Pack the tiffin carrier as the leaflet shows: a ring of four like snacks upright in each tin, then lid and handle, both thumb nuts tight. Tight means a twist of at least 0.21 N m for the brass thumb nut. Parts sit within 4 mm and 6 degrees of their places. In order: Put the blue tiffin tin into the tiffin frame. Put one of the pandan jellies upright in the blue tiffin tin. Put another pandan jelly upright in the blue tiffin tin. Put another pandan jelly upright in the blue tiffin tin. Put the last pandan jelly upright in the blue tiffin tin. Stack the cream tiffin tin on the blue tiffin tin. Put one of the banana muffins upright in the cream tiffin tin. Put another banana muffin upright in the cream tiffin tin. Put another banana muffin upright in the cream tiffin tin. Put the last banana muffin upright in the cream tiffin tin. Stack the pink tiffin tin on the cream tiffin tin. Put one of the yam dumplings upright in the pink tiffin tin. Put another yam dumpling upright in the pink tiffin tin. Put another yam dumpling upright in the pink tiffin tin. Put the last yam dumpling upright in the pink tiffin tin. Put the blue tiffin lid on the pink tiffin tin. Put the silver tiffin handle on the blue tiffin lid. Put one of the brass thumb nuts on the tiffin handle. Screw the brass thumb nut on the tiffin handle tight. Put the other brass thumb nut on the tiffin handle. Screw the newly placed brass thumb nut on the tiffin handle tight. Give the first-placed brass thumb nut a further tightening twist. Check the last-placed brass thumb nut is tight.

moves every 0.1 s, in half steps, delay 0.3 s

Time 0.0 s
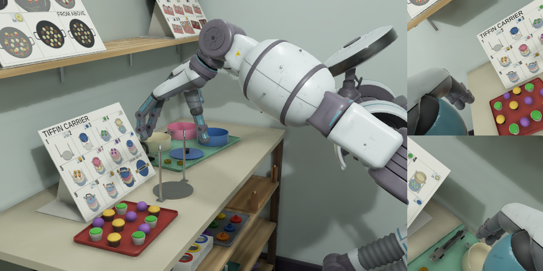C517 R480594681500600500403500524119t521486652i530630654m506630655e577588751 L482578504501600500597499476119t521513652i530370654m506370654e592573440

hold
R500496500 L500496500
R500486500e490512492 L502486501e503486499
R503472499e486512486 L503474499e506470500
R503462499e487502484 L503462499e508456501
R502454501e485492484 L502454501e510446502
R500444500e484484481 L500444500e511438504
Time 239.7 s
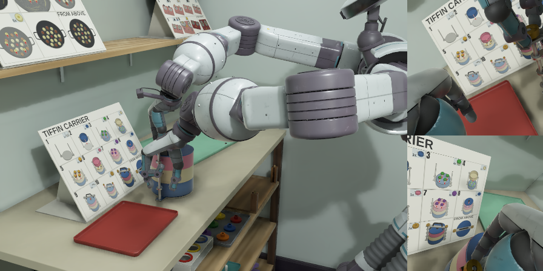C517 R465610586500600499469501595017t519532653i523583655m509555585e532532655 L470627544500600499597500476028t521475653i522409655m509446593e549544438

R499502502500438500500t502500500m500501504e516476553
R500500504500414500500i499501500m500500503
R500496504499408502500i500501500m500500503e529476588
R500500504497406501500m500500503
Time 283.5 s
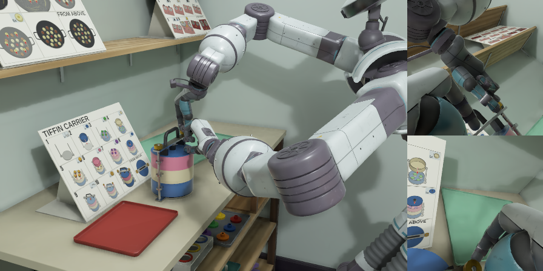C517 R483610626500600499465501594012t519535653i523580655m509554582e550522694 L486615600448555565520582446003t521458653i524425655m509446593e546579443

R498498506499386502500t500496500i499504500
R499500504497392501500e576514593
R497502503497400501500t502501500i500499500m500500510 Lt501516502
R495500502497408501500t502504500i500498500e555510557
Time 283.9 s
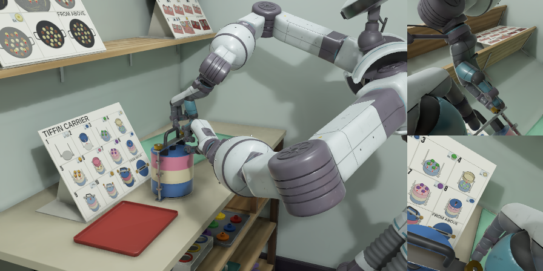C517 R482610626501600500414500551014t520533653i523581654m509554583e558520705 L486615600448556565520582446003t521458653i524425655m509446593e546579443

R497502501496418500500t502509499i501492499m500500505e545500540
R496498500496430500500t500502500i500498500m500501502e531484520
R495500502496458500500e518484509
R496500500496490500500t500505499i501495499m500500499
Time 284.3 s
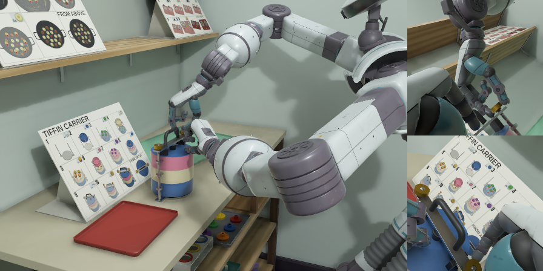C517 R482610627500600502401501484014t521534653i523582655m509554592e571522720 L486615600448556565520582446003t521459653i524425655m509446593e546579443

R497502501496528499500t501512497i502490497m500500496
R498502499498554499500
R498500499500568500500t501509498i501492498m500500496e475484471
R501500498500582500500t502511498i501491498m500500496
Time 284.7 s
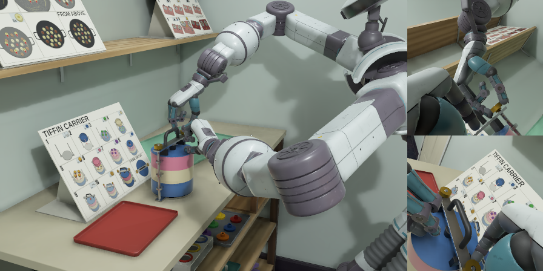C517 R482610627500600500407500463012t522535653i523580654m509554591e575519722 L486615600448555565520582446003t521459653i524425655m509446593e546579443

R499500497503594499500t503512497i501490497m500500496e444478434
R499500497503604499500m500500496e433476417 Lt502516503
R499500497503608499500t503513497i501488497m500500496e429478405
R498500495504612500500m500500496
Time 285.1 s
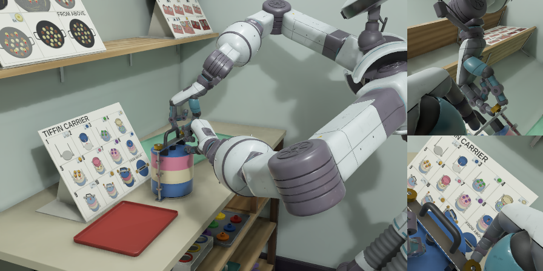C517 R482610627500600498401500514010t520536653i524579654m509554586e570518717 L486615600448555565520582446003t521459653i524425655m509446593e546579443

R498500495505612498500t503513497i501490498e429500398
R498500495503586497500t502506499i501496499m499500500
R497500497503550499500t501500500i500500499m500500502
R498500499503520499500t501499500i500500499
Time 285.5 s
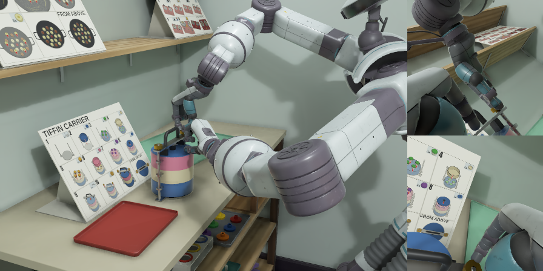C517 R483610626499600498440501580010t519536653i523578654m509555581e557515701 L486615600448555565520582446003t521459653i524425655m509446593e546579443

R498500499503506499500t501498500 L499512502
Rt501498500i500501500m500500501
R498502499t500497500
Rt500497500i500502500
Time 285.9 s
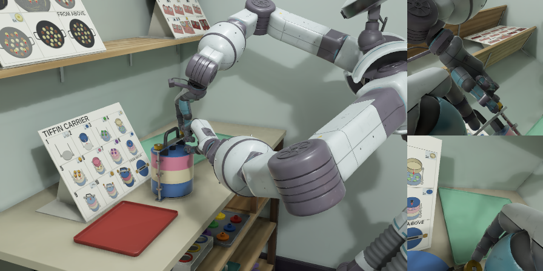C517 R483610626499600499468501595012t519536653i523580654m509555582e550516691 L486615600448556565520582446003t521458653i524425655m509446593e546579443

Ri500502500
Ri500501500
R497502501500466500500t501499500i500501500m500500504 Lt502517503
R497504503500422500500i499502500m500500507e540488558 Lt501517503
R498502506500394500500t501499500m500500507
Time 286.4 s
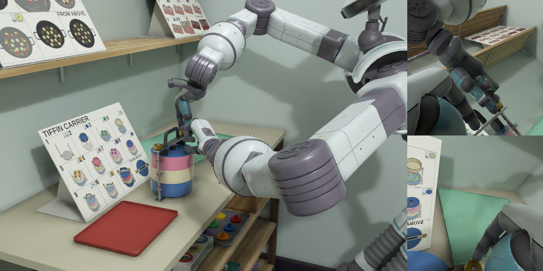C517 R483610626499600499469500595016t519532653i523582654m509555583e549516690 L486615600448555565520582446003t521458653i524425655m509446593e546579443

R500498506500384500500t501499500m500500503e572498598
R499500504497386501500i500501500m500500503
R497500503497390501500e574518592 Lt501518502
R495502502496402500500t500503501i500499501m500500503
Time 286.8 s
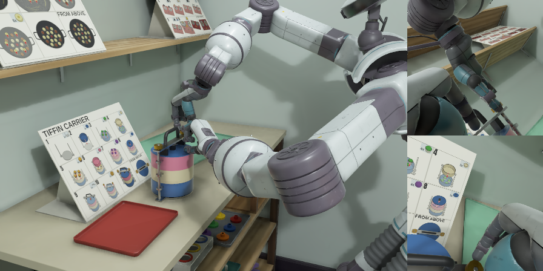C517 R482610626500600500438500578018t520531653i523584654m509554588e556515700 L486615600449555565520582446003t522458653i524425655m509446593e546579443

R496500500495416502500t500504501i500497501e549508551
R497500501495428502500t500505500e537494531
R497498501497438501500t500501500 Lt501517503
R496500500497462501500t501505499i501494499m500500499
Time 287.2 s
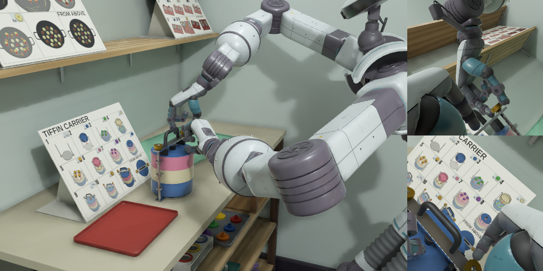C517 R482610627501600501400501501019t521531653i523586654m509554592e569518717 L486615600448555565520582446004t521459653i524425655m509446593e546579443

R496500500496492499500t501510498i502490498m500500496
R497502501496532499500t501515496i502486496e495524507
R497502501498560499500t501512497i501490497m500500496
R498500499500578500500t502510498i501491498m500500496
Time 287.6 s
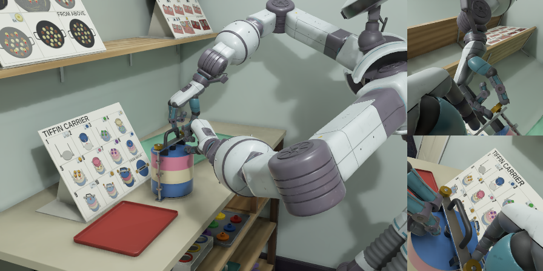C517 R482610626500600501408500461014t521534653i523583655m509554593e575517721 L486615600448555565520582446004t521459653i524425655m509446593e546579443

R498500499502588501500i501492498m500500496 Lt502516503
R499500497502598501500m500500496e442482433
R499500497503604499500t502508498i501494498m500500496e431476412
R499500497503610499500t502507499i501495499m500500496
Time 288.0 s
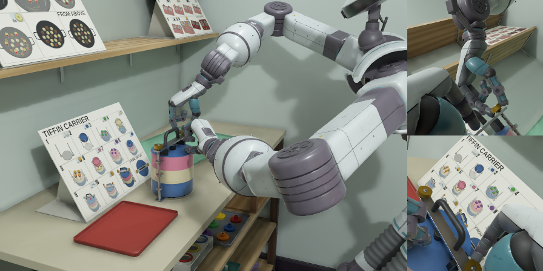C517 R482610627500600499400500495010t521537653i523579654m509554588e571520719 L486615600448555565520582446004t521459653i524425655m509446593e546579443

R500500496503612499500t502505499i500497499m500500497e427496400
R500500496505604498500t501504499m500501499
R498500495505574498500t501501500i500499500m500500501e454502429 Lt501517502
Rt500499500i501500500m500500502
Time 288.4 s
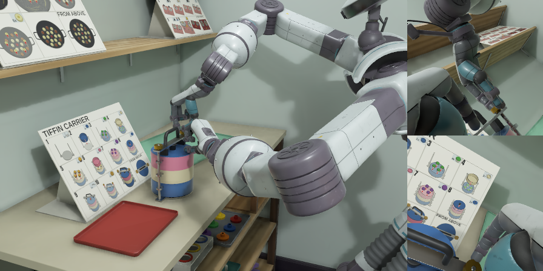C517 R482610627499600497423501563010t521536653i524579654m509554582e559518705 L486615600448555565520582446004t521459653i524425655m509446593e546579443

R497500501503470499500i501500500
R499500504501416498500t500499500e543490561
R500500506500388500500t500499500i499500500e565492589
R500500504500384500500t500497500i499503500
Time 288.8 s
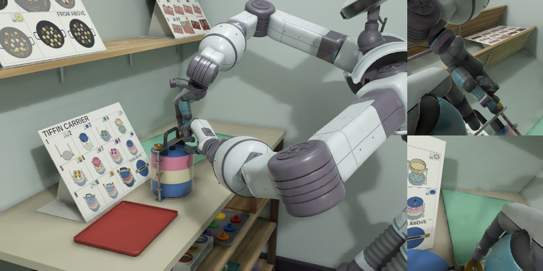C517 R482610626499600499465501594012t520536653i523581655m509555582e550518692 L486615600448555565520582446003t521458653i524425655m509446593e546579443

R499502504499388502500t500496499i499505499e575516597
R497502503497394501500t501502500i499500500m500500507
R495500502497406501500t501503500i500499500m499500510e560516568
R496500500496420500500t501508499i501493499m499500507e546498543
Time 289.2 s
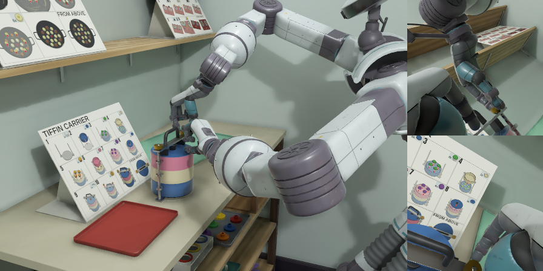C517 R482610626501600500413500550014t521534654i523582655m509555583e561517707 L486615600448555565520582446004t521459653i524425655m509446593e546579443

R496500499496426500500t500501500i500499500m500500504
R496500500496442500500e524502522
R497502503496470500500t500504499i500497500m500500501
R497500501497504501500t500510498i501491498m500500496e502516507
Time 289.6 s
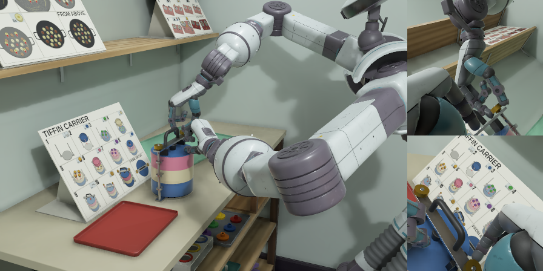C517 R482610627500600501401501485013t522535653i523582654m508554591e572519720 L486615600448556565520582446004t521459653i524425655m509446593e546579443

R500502500498540499500t501515496i502487496e490530503
R500502500498566499500t501512497i501490497
R498500499500582500500t502512497i502489497m500500496
R499500497502592501500m500500496e447480442
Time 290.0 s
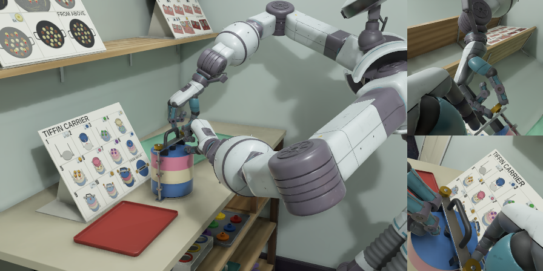C517 R482610627500600500407500462011t521537653i523581655m509554592e575520723 L486615600448556565520582446004t521459653i524425655m509446593e546579443

R499500497503600499500m500500496
R499500497503606499500m500500496e429478411
R499500497503610499500
R499500497504612500500t503512497m500500496e427492398
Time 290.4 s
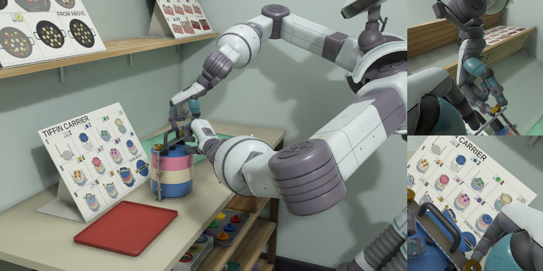C517 R482610627500600498400500508009t521538653i523580654m509554587e568522717 L486615600448556565520582446004t521459653i524425655m509446593e546579443

R498500495505598498500t502507498i501494498m500500499
R497500497505564498500t500501500i500499500m500500501
R498500499503532497500t500499500i500501500m500500503
Rm500500502
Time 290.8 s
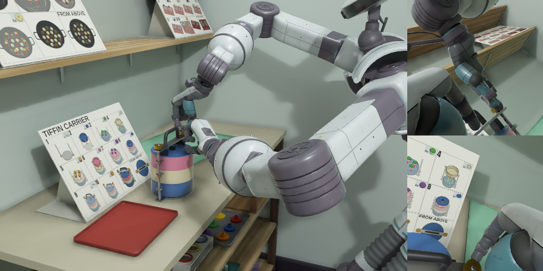C517 R483610626499600497433501575009t520538653i524580654m509554582e554520700 L486615600448555565520582446003t521459653i524425655m509446593e546579443

R498500499t501499500i500501500
Rt501499500
Rt501497500i500503500
hold
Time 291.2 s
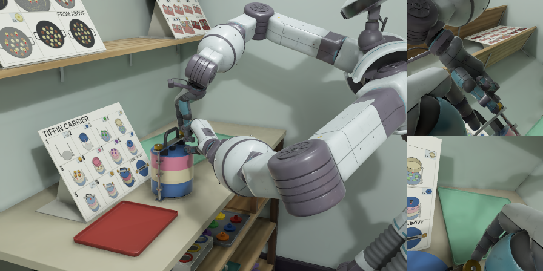C517 R483610626500600499468501595012t520536653i524581654m509554583e549521693 L486615600448555565520582446003t521459653i524425655m509446593e546579443

hold
R497502501t500497500i499501500m500500504
R497502501500492500500m500500507
R496502500500454500500m500500507e524486533 Lt502516503
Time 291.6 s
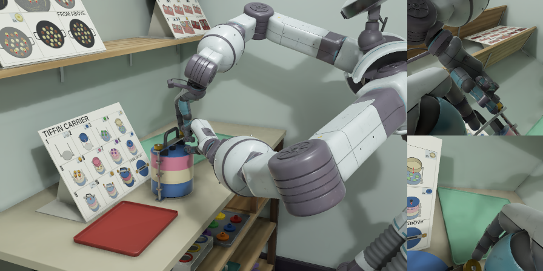C517 R483610626500600500468500595015t521534653i524583654m509554583e549521692 L486615600448555565520582446003t521459653i524425655m509446593e546579443

R497502503500412500500t501499500m500500503
R499500504497390501500i500501500m500500503e567494594
R500502506497384501500e575508601
R498500506497388501500e578512598 Lt501517503
